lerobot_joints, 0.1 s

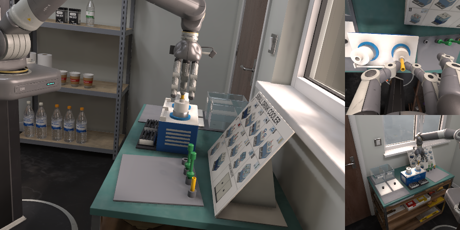R joints -1 44 45 76 -60 88 88, 630 288 237, 2 -4 -100, 41 -91 5, 4, tips 0 -15 174, 30 96 176, 0 12 177, -30 95 176. Torso joints 730. Base. Camera 1107 -781 507, -41 86 -31, 88 46 11
{"j1.pos": -0.8, "j2.pos": 43.8, "j3.pos": 45.5, "j4.pos": 75.9, "j5.pos": -59.6, "j6.pos": 87.9, "j7.pos": 87.9, "grip.pos": 3, "thumb_x.pos": 0.0, "thumb_y.pos": -15.1, "thumb_z.pos": 173.9, "index_x.pos": 30.3, "index_y.pos": 96.2, "index_z.pos": 175.8, "middle_x.pos": 0.0, "middle_y.pos": 12.2, "middle_z.pos": 176.9, "ring_x.pos": -30.3, "ring_y.pos": 95.5, "ring_z.pos": 175.7, "t1.pos": 730.2, "forward.pos": 0.0, "left.pos": 0.0, "turn_left.pos": 0.0}

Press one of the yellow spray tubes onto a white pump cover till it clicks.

{"j1.pos": -1.1, "j2.pos": 45.0, "j3.pos": 45.0, "j4.pos": 76.2, "j5.pos": -59.7, "j6.pos": 86.8, "j7.pos": 88.6, "grip.pos": 0, "thumb_x.pos": 0.0, "thumb_y.pos": 13.9, "thumb_z.pos": 157.9, "index_x.pos": 30.3, "index_y.pos": 95.8, "index_z.pos": 176.1, "middle_x.pos": 0.0, "middle_y.pos": -33.5, "middle_z.pos": 146.7, "ring_x.pos": -30.3, "ring_y.pos": 94.6, "ring_z.pos": 176.3, "t1.pos": 729.4, "forward.pos": 0.0, "left.pos": 0.0, "turn_left.pos": 0.0}
